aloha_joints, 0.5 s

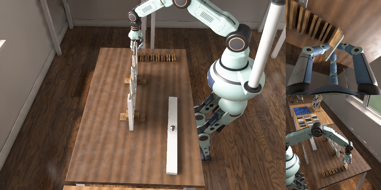R joints 24 52 70 3 53 -25, 561 -262 93, 0 0 -100, 100 -1 0, 22, tips 0 -19 147, 17 9 147, -16 9 146. Torso joints 303. Base. Camera 483 1149 1097, 1 -69 -72, -100 -2 0
[0.428, 0.904, 1.222, 0.053, 0.923, -0.442, 0.15, 0.000, -0.019, 0.147, 0.017, 0.009, 0.147, -0.016, 0.009, 0.146, 0.303, 0.000, 0.000, 0.000]

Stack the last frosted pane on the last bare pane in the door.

[0.427, 0.909, 1.224, 0.053, 0.914, -0.443, 0.09, 0.000, -0.014, 0.147, 0.012, 0.006, 0.147, -0.013, 0.007, 0.147, 0.303, 0.000, 0.000, 0.000]
